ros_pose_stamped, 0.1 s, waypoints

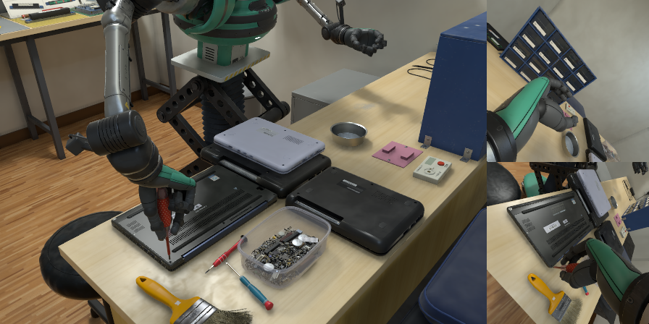R 324 -672 99, 16 -19 -97, -12 97 -21, 9, tips 16 33 124, 25 58 126, 6 57 125, -10 44 56, -22 42 51. L 363 211 207, 37 -93 -2, -93 -36 -3, 42, tips 15 -18 124, 23 -75 126, 6 -75 125, -10 -40 66, -21 -39 60. Base. Camera 764 -1092 584, -47 72 -51, 84 54 -2
right_pose: {position: {x: 0.3241, y: -0.6716, z: 0.0987}, orientation: {x: -0.070, y: 0.990, z: -0.101, w: 0.075}}
right_gripper: {position: 0.0095}
right_thumb: {thumb_x: 0.0157, thumb_y: 0.0330, thumb_z: 0.1244}
right_index: {index_x: 0.0250, index_y: 0.0584, index_z: 0.1256}
right_middle: {middle_x: 0.0057, middle_y: 0.0565, middle_z: 0.1252}
right_ring: {ring_x: -0.0099, ring_y: 0.0436, ring_z: 0.0559}
right_little: {little_x: -0.0216, little_y: 0.0423, little_z: 0.0505}
left_pose: {position: {x: 0.3632, y: 0.2105, z: 0.2069}, orientation: {x: 0.584, y: -0.412, z: 0.584, w: 0.385}}
left_gripper: {position: 0.0418}
left_thumb: {thumb_x: 0.0145, thumb_y: -0.0181, thumb_z: 0.1245}
left_index: {index_x: 0.0232, index_y: -0.0748, index_z: 0.1256}
left_middle: {middle_x: 0.0059, middle_y: -0.0749, middle_z: 0.1254}
left_ring: {ring_x: -0.0102, ring_y: -0.0404, ring_z: 0.0661}
left_little: {little_x: -0.0214, little_y: -0.0388, little_z: 0.0596}
base: {forward: 0.0000, left: 0.0000, turn_left: 0.000}

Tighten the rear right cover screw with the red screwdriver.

right_pose: {position: {x: 0.3243, y: -0.6705, z: 0.0990}, orientation: {x: -0.252, y: 0.960, z: -0.086, w: 0.092}}
right_gripper: {position: 0.0006}
right_thumb: {thumb_x: 0.0167, thumb_y: 0.0490, thumb_z: 0.1193}
right_index: {index_x: 0.0220, index_y: 0.0489, index_z: 0.1221}
right_middle: {middle_x: 0.0057, middle_y: 0.0521, middle_z: 0.1231}
right_ring: {ring_x: -0.0099, ring_y: 0.0436, ring_z: 0.0557}
right_little: {little_x: -0.0212, little_y: 0.0424, little_z: 0.0505}
left_pose: {position: {x: 0.3631, y: 0.2106, z: 0.2064}, orientation: {x: 0.584, y: -0.412, z: 0.584, w: 0.385}}
left_gripper: {position: 0.0420}
left_thumb: {thumb_x: 0.0146, thumb_y: -0.0182, thumb_z: 0.1245}
left_index: {index_x: 0.0232, index_y: -0.0749, index_z: 0.1255}
left_middle: {middle_x: 0.0059, middle_y: -0.0750, middle_z: 0.1254}
left_ring: {ring_x: -0.0102, ring_y: -0.0405, ring_z: 0.0656}
left_little: {little_x: -0.0211, little_y: -0.0388, little_z: 0.0596}
base: {forward: 0.0000, left: 0.0007, turn_left: -0.001}
